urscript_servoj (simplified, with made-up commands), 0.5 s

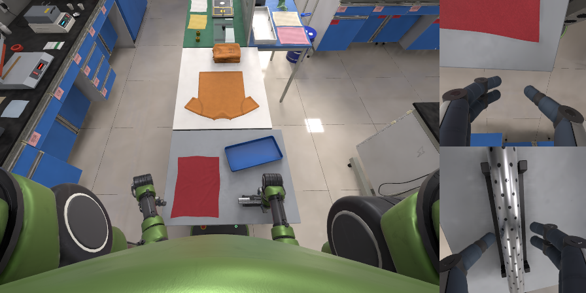R joints 2 -21 95 -2 -105 -3, 262 -228 847, 15 0 -99, 99 2 15, 52, tips 0 -35 146, 12 34 147, -12 34 147. L joints 29 -16 88 -21 -111 -30, 211 340 842, -7 0 -100, -100 1 7, 34, tips 0 26 146, 12 -25 146, -12 -25 146. Torso joints 830. Base. Head 0 63. Camera 95 0 1816, 45 0 -89, 0 -100 0
right: servoj([0.0262, -0.3716, 1.6627, -0.0301, -1.8367, -0.0470])
right: rq_move(151)
right: set_thumb([0.000, -0.035, 0.146])
right: set_index([0.012, 0.034, 0.147])
right: set_middle([-0.012, 0.034, 0.147])
left: servoj([0.5054, -0.2806, 1.5375, -0.3694, -1.9299, -0.5220])
left: rq_move(186)
left: set_thumb([0.000, 0.026, 0.146])
left: set_index([0.012, -0.025, 0.146])
left: set_middle([-0.012, -0.025, 0.146])
set_torso([0.830])
set_base([0.000, 0.000, 0.0000])
set_head([0.0016, 1.0994])

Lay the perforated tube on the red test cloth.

right: servoj([0.0264, -0.3499, 1.6094, -0.0289, -1.8219, -0.0441])
right: rq_move(163)
right: set_thumb([0.000, -0.030, 0.146])
right: set_index([0.012, 0.030, 0.147])
right: set_middle([-0.012, 0.030, 0.147])
left: set_index([0.012, -0.025, 0.147])
left: set_middle([-0.012, -0.025, 0.147])
set_base([0.000, 0.000, 0.0001])
set_head([-0.0013, 1.0985])
